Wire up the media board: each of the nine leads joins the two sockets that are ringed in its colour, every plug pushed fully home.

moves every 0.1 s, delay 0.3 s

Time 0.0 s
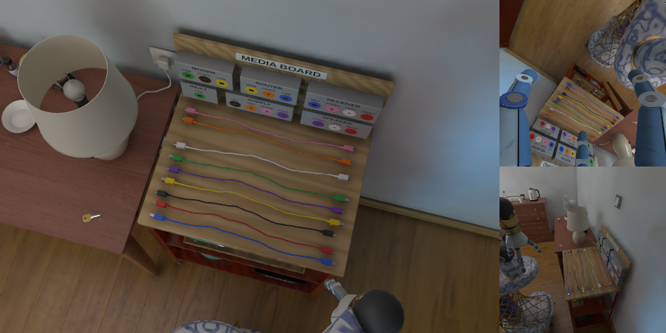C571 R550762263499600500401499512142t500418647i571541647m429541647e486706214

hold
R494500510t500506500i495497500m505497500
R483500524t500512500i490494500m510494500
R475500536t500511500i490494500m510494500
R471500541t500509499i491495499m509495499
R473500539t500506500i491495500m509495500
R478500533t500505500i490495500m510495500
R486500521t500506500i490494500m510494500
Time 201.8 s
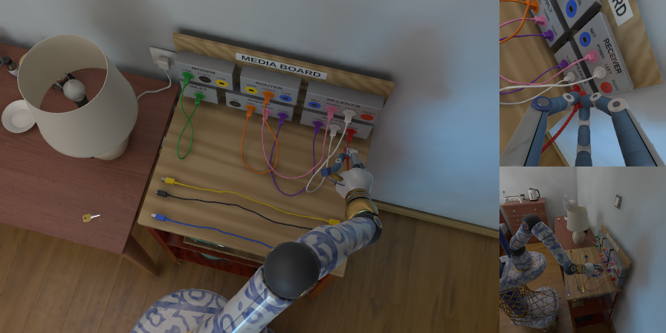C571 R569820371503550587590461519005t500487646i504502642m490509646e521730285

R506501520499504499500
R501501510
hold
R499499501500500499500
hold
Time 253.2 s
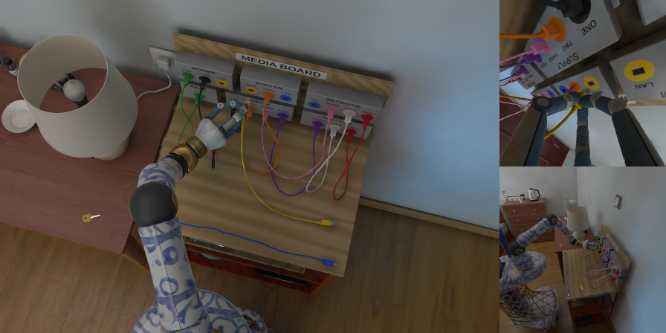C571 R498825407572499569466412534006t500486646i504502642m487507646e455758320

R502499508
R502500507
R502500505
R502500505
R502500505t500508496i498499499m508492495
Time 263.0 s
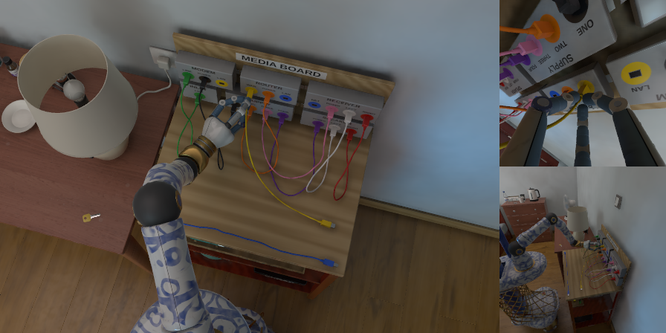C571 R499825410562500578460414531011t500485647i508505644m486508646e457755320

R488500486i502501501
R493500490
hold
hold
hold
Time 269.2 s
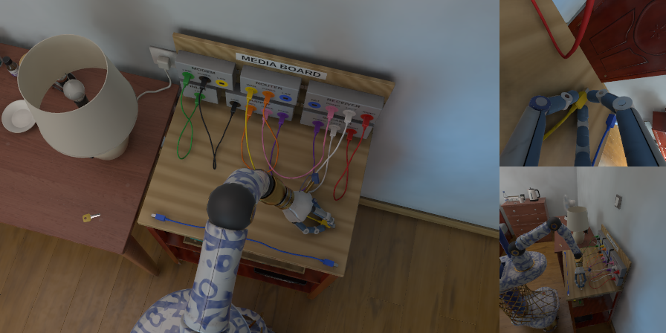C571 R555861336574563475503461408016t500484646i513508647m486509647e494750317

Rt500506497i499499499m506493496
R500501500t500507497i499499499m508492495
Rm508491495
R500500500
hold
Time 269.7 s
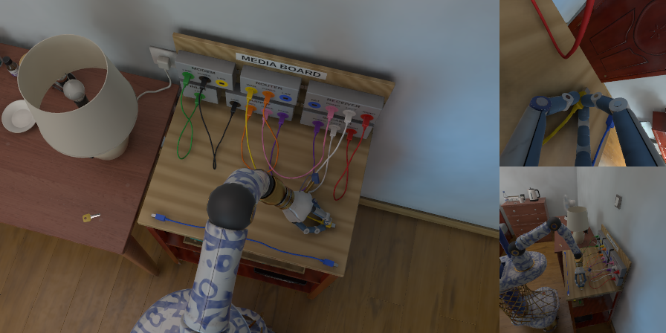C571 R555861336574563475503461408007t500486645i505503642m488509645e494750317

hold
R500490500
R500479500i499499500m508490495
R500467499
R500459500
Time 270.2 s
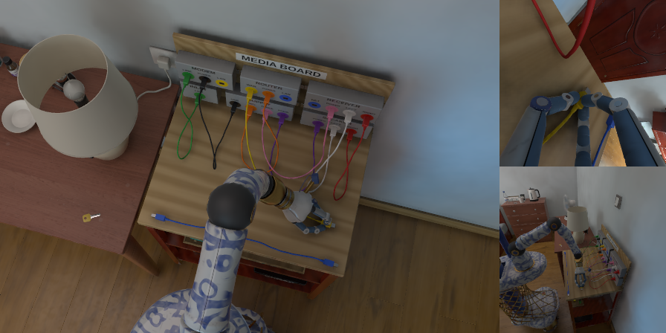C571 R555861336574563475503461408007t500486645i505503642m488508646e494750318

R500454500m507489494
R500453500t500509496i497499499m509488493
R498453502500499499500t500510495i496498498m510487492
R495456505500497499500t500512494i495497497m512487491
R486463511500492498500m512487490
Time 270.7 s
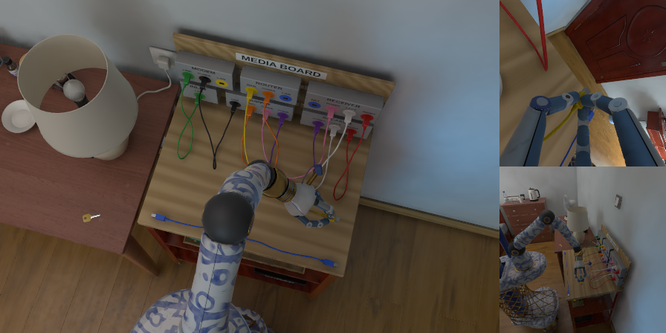C571 R555841336574563476503461408007t500486646i505503642m488508646e493737309

R476472519500487496500
R466482527500481494500i497498498
R459491532501477494500t500508496i502501501m507489494
R456497534501475494500
R455501534502474494500
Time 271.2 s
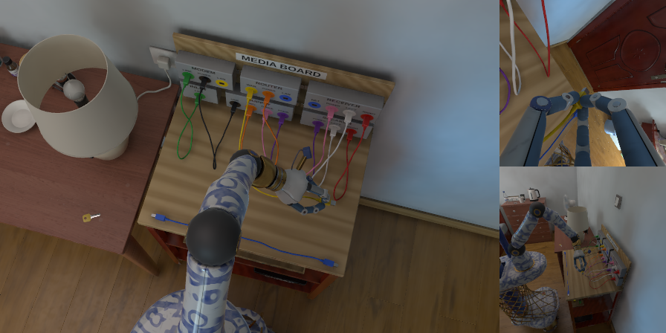C571 R548822343579560487515461409006t500486646i504502642m488507646e488725298

R455503535502474496500t500509496
R456503535502474497500t500510495i496498497m509489493
R457501535502474497500t500511494i495497496m510488492
R457498536502473498500i494497497m511487492
R457496536501473499500t500512494m512486491
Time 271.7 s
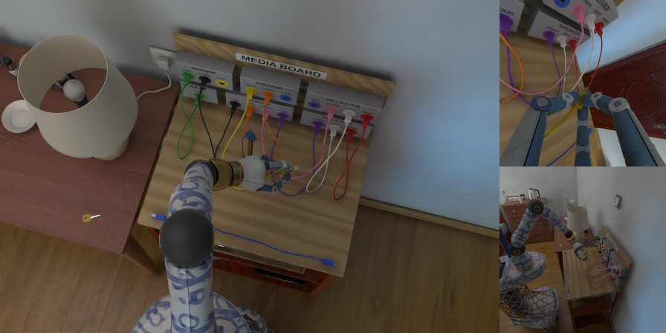C571 R525821362581552527551460424007t500486646i505503642m488507646e477723297

R458495536501474500500i496498498
R457496536500474501500
R457499536499473501500
R460503537498473501500
R465505539498474501500
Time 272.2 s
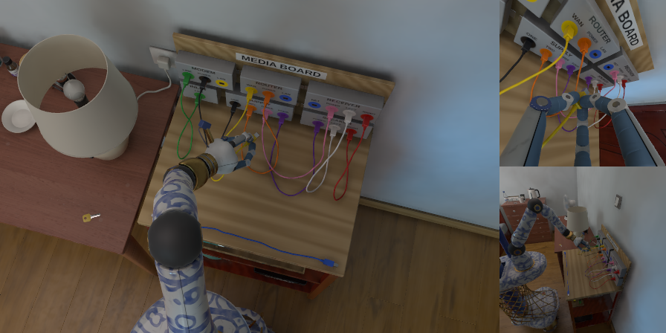C571 R501820382561549563580460455005t500486645i503502641m487507646e472723296

R475505541498478501500
R485504539498482500500
R495502532499488500500
R502501524
R504499513
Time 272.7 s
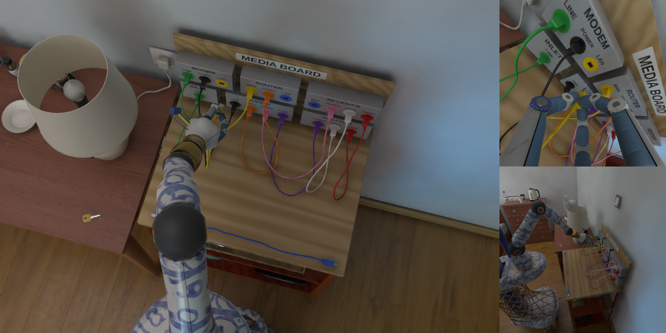C571 R481822403528553580591460494005t500486646i503502641m487507646e473726300

R502499505t499511494i501500500m510487492
Rt499509496i503501502m508489494
R501500500500499500500
Ri502501501
Rt500507496i500500499m507493495
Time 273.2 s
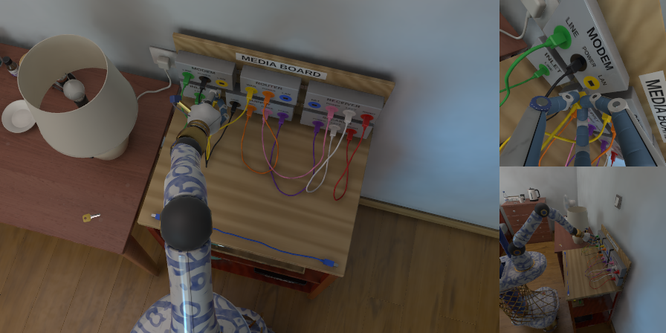C571 R481822411522553582591460501006t500486645i503502641m487507646e475730305

Rt500505497i501501500m506494496
hold
hold
Rm505493497
hold
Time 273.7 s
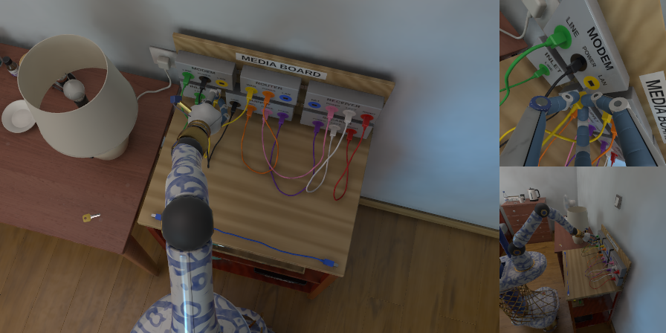C571 R481822411521553582591460502008t500486645i506503642m488508646e476730305

hold
R501500503498500500500
R503500506497499500500
R503500507496499500500
R503500507496499500500
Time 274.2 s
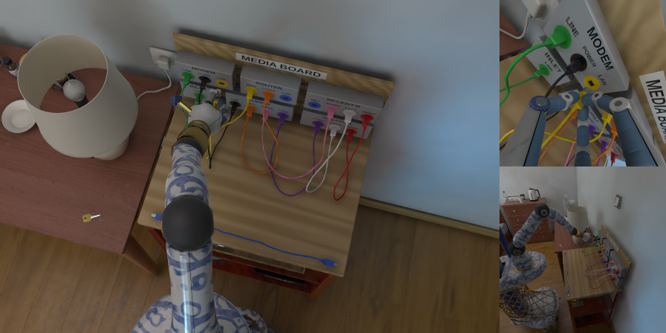C571 R481822411521553582591460502008t500485645i506503643m487508646e476730305

R502499508
R502499508
R502499506
R502499505
R502500505
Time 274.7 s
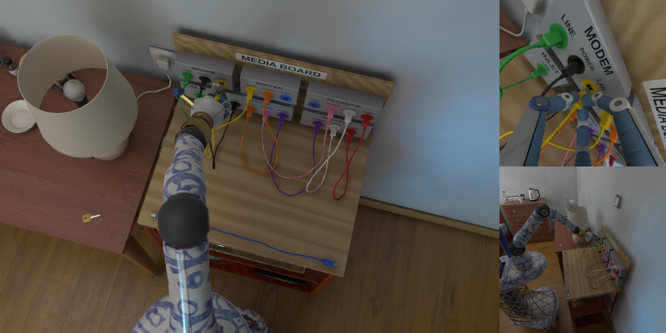C571 R482823415520558579591460506008t500485645i506503643m487508646e474732306

R502501505
Rt500506498i499500500m506493496
Rt500507497i498499499m508492495
R500499501t500509496i496498498m509491494
Rt500510495i495497497m510490493
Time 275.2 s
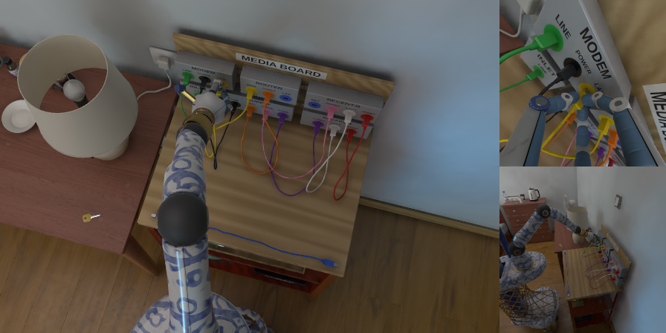C571 R483823418520558579591460506009t500485645i506503643m487507646e473733307

Rt499511495i495497497m512489492
Rt499512494i495497497m513488491
hold
hold
hold
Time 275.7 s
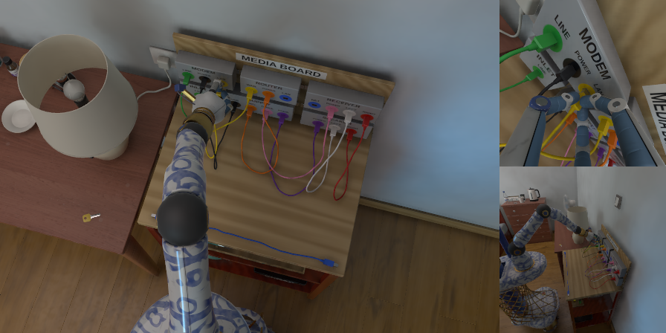C571 R483823418520558579591460506005t500486645i503502641m487507646e473733307

hold
hold
R501500503
R502501505
R502501506
R502501507
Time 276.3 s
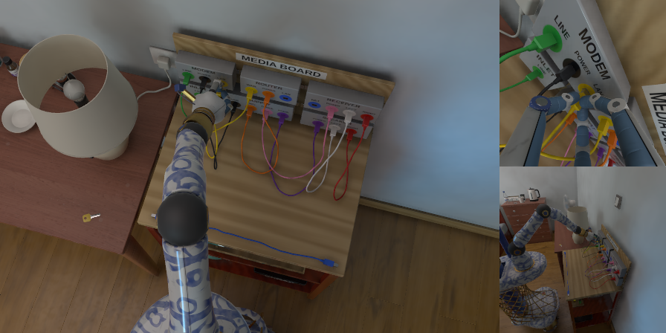C571 R483822418520558579591460506005t500486645i503501641m487507646e473733307

R502501507
R502501506
hold
R502502505
hold
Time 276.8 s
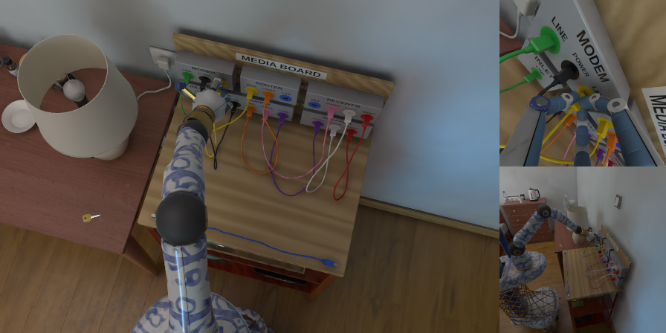C571 R483822419520558579591460506005t500486645i502501640m487506645e473734308

hold
R501501502t500506497i499499499m507494496
R500500499t500501500i499500500m501500500
R500499499t500499500i501500500m499500500
R500500499t500498500i501501500m498500500
R500500497502500499500t500498499i503502500m498500499
R499501494504500499500
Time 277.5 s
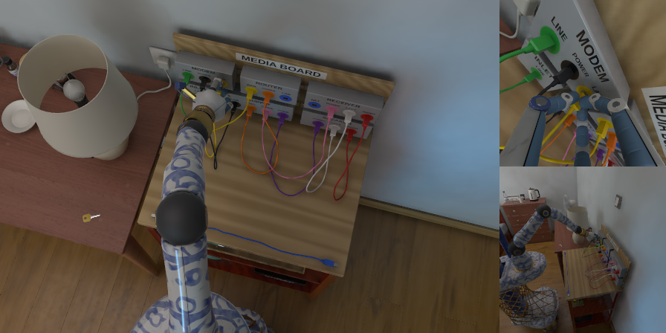C571 R483822419520558579591460506005t500485645i502501640m487507645e473734308

R498501491507500498500t500499500
R497502489509500497500
R497502489510500497500
R497502489509500497500i507504503m499501501
R498502493506500498500t500499501i509505505m499502501
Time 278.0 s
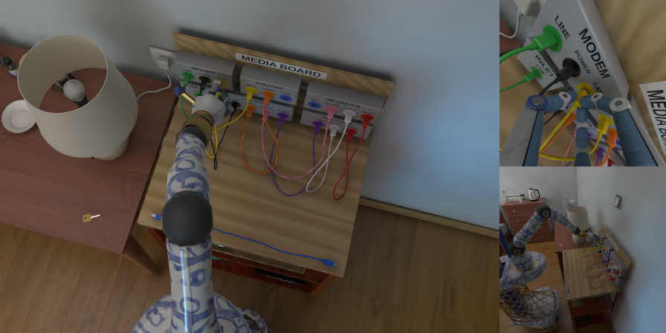C571 R483822417521553582591458504011t500482645i505503640m484508645e476733307

Ri510506505
Rt500499501i507504504
Rt500499500m499501501
Rt500502500i500500501m501500501
R500501501t500505500i497498500m503498500
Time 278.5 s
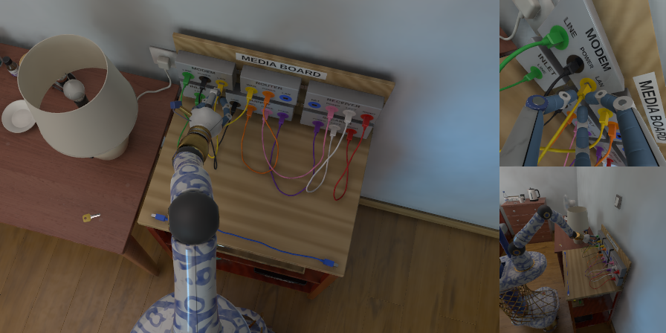C571 R482823413523541588589454498019t500481646i512507644m484509646e478734308

R500502502i496498500m504498500
Rt500505500i496498500m504497500
Rt500505500i496498500m504498500
R501500500t500505500i496498500m504498500
R501500502t500501500i500499500m501500500
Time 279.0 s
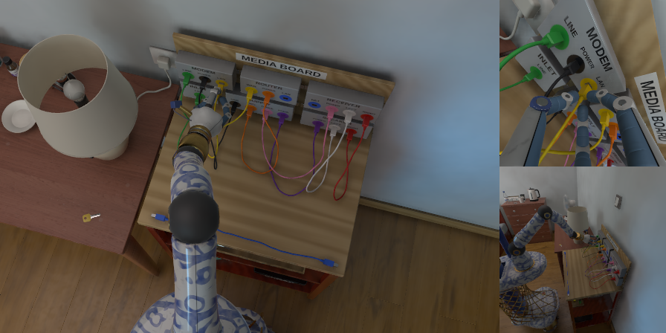C571 R482824413523542588589454498015t500485647i513508646m486508646e478734309

R501499504t500504498i495497497m505497497
R502499506t500506497i493496496m508495496
R502498507
R502498507
R503498509
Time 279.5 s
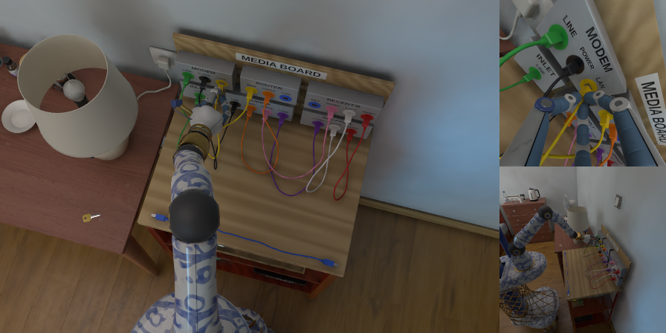C571 R482824414523542588589454498007t500489646i510505646m489506646e478735309

R503499511t500505498
R504500513
R505500514
R505501514
R506500514
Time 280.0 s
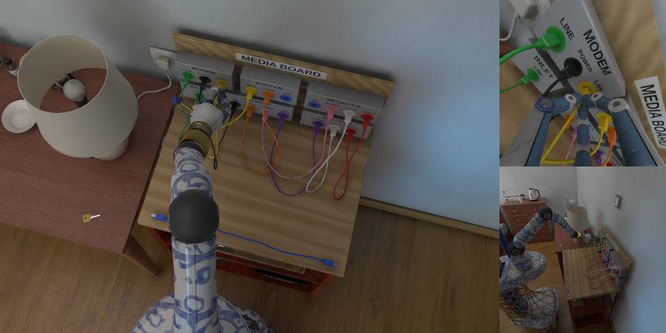C571 R482823416523542588589454499003t500490646i505504643m489507647e478735309

R506501515
hold
hold
hold
R504501509t500504499i499499500m506496497
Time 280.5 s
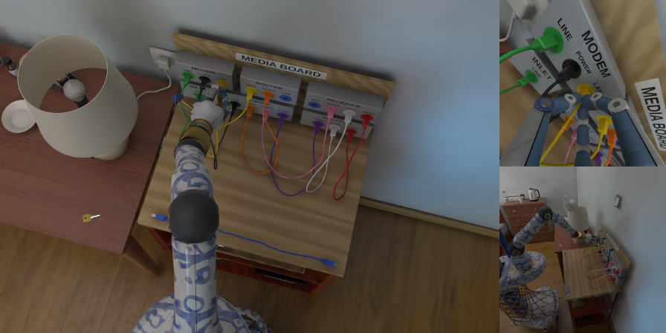C571 R482823417523543588589454499004t500490646i505503643m489507646e478736310

R503501504t500501500m502499499
R502501500t500499500i501500500m499500500
R501500497t500499500i501501500m498501500
R500500495t500498500i502501500
R499498494t500498500i502502500m497502500
R498493492t500494499i506504500m495503500
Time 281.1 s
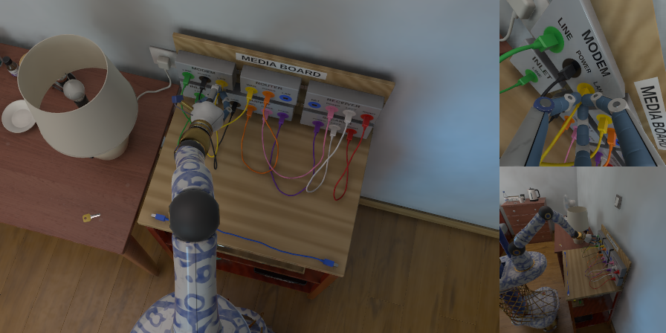C571 R482823416523542588589454498005t500489646i506503644m488507646e478735310

R498489490t500493500i508504502
R497488487i508504502
R496488485t500498501i506503503
R495489484
R495492484i502501501
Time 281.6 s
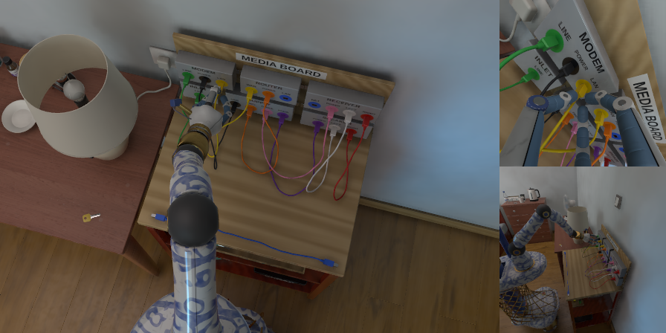C571 R482820412523541588589454498019t500481646i512507644m483510646e478732307

R497496490
hold
Ri501500500
hold
R501500496499501500500
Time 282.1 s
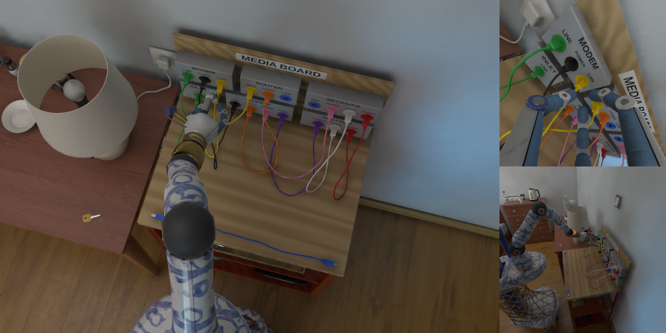C571 R480816405523541588589454498023t500481647i516510646m483510646e477727301

R507500480499509501500
R514501462499517503500
R521504451498523503500
R528509449497526504500
R532512450497527504500
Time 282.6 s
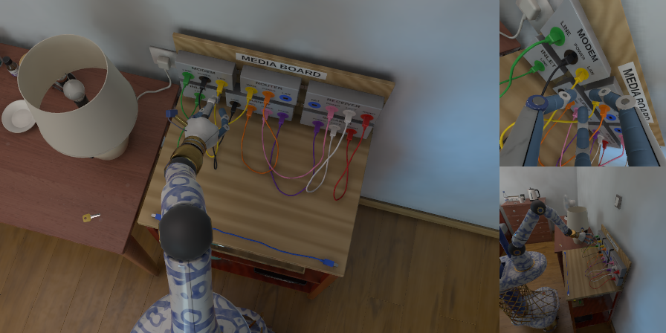C571 R482816400530543585589455491024t500481647i517510647m483510646e476725299

R535515451498527504500
R535517451497527503500e503501502
R535519452497527503500
R535520452497527504500
R534519452497527504500
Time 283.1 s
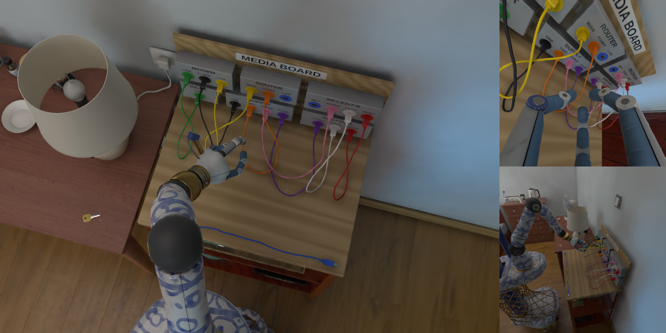C571 R496821376558548566581460458024t500481647i517510647m483510646e472721294

R534517451497527504500
R535516450498527504500
R536515450498527504500
R536515451497527504500
R537517452497526504500
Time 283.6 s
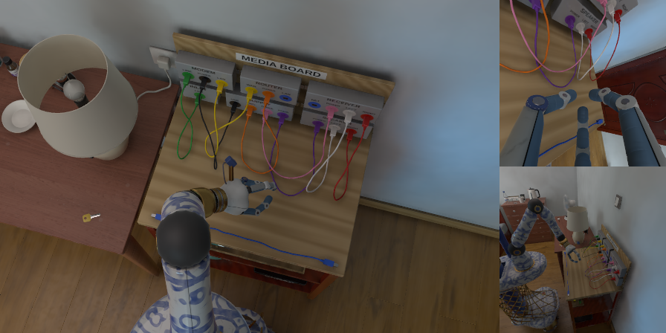C571 R515831349577555531556462426024t500481647i517510647m483510646e475723296

R536520454497525503500
R532525461498521503500
R525530469499515502500
R515529480499508501500
R507524490499503501500
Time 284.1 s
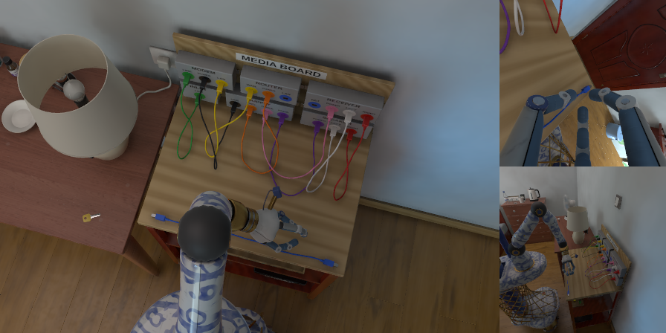C571 R536841321578561488516461409024t500481647i517510647m483510646e484726299

R502514497
hold
hold
hold
hold
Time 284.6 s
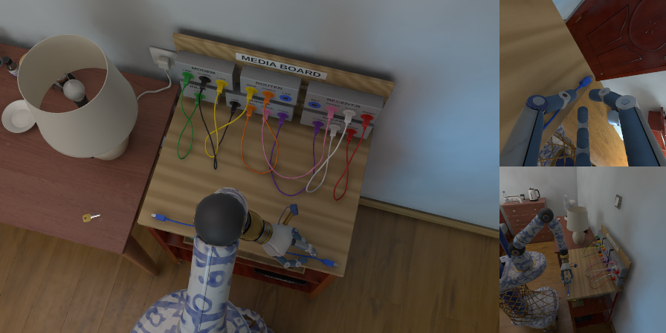C571 R541853313575563479507460409024t500481647i517510647m483510646e490735308

R511502496501502500500
R522504493501504500500
R528506492500505500500
R527507493500504500500
R521508494500503500500
R514509496501502500500
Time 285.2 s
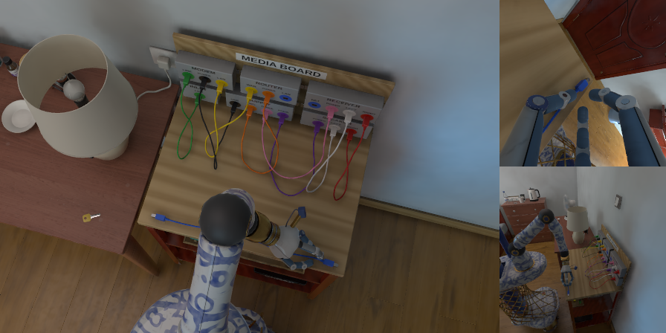C571 R547854311574563476504461408024t500481647i517510647m483510646e492736308

R507509497
R503509499
R501508500
R500506500
R500503500
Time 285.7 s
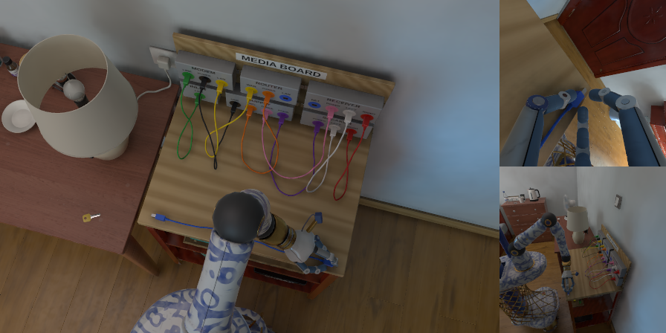C571 R555859309573563473500461408024t500481647i517510647m483510646e498740310

Rt500499500
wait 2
Rt500504500i496498500m503498500
hold
R500501500i496498500m503498500
Ri497499498m502499499
Rt500506497i491495495m508495496
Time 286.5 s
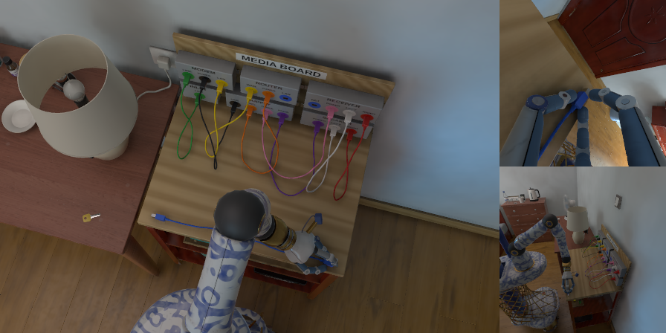C571 R556861309573563474500462408023t500481646i517509647m483510646e498742311

Rt500509496i489493494m511493494
Rt500506497i493496497m508495496
R500500500t500506498m506494497
Rt500507497i498499499m508492496
Ri497499499m508491495
